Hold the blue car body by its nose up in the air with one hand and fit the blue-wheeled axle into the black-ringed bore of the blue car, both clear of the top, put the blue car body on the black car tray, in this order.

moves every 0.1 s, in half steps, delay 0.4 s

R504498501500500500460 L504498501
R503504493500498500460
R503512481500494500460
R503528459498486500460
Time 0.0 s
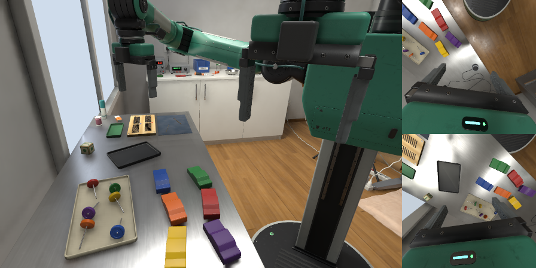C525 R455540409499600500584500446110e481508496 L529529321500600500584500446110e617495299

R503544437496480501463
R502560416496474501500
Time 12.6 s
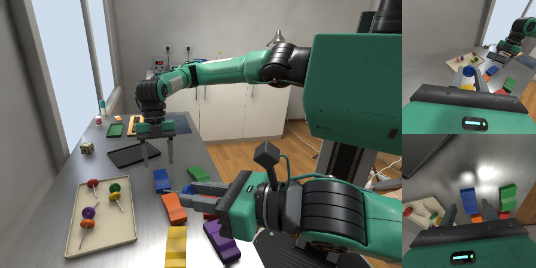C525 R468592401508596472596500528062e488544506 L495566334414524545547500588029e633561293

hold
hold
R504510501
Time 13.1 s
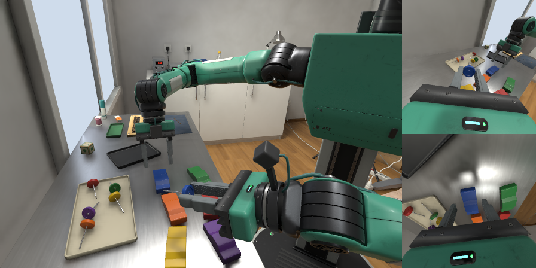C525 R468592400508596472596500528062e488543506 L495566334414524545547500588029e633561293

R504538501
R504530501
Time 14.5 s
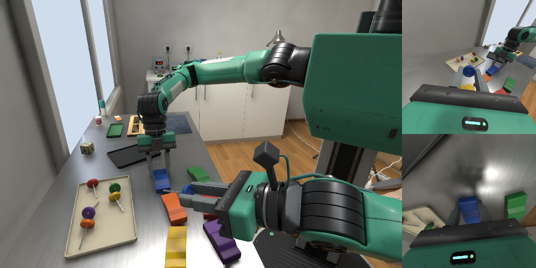C525 R469602400508596472596500528040e488543506 L495566334414524545547500588029e633561293

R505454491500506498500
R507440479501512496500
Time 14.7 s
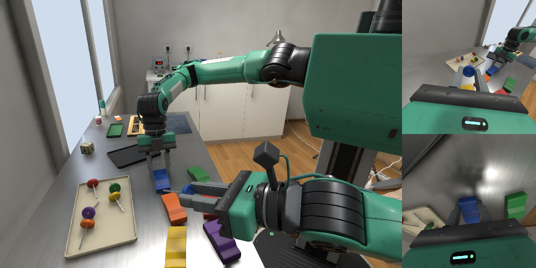C525 R469602400509596472596500528040e488543506 L495566334414524545547500588029e633561293

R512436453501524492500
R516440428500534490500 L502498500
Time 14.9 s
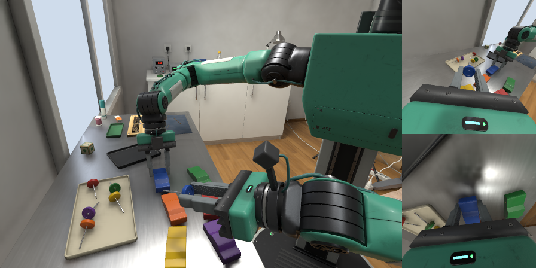C525 R469600400508596472596500528040e488543506 L495566334414524545547500588029e633561293

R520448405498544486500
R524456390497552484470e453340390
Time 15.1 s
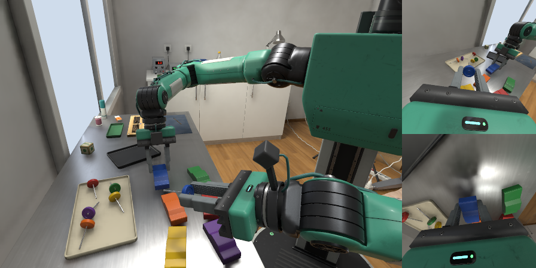C525 R469595399509595471597499525040e487543505 L495566334414524545547500588029e633561293

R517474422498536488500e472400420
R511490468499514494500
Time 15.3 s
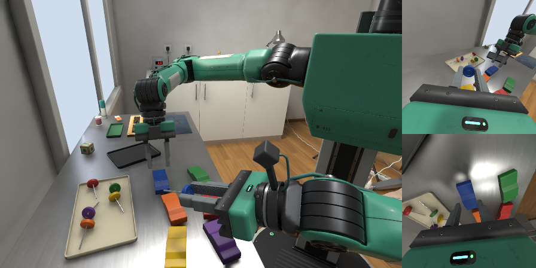C525 R470589393509595471599496515034e484537502 L495566334414524545547500588029e633561293

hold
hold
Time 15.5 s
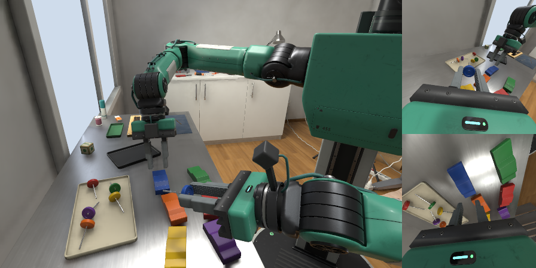C525 R472584382509595469600491499030e478522494 L494566334414524545547500588029e633561293

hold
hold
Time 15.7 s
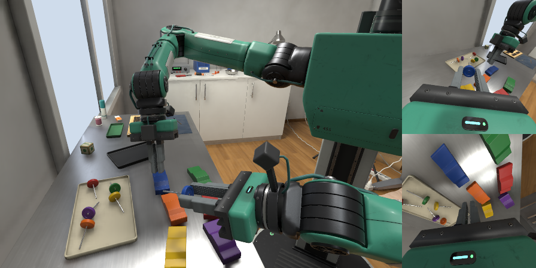C525 R473582375509594468598487488000e474509484 L495566333414524545547500588029e633561293

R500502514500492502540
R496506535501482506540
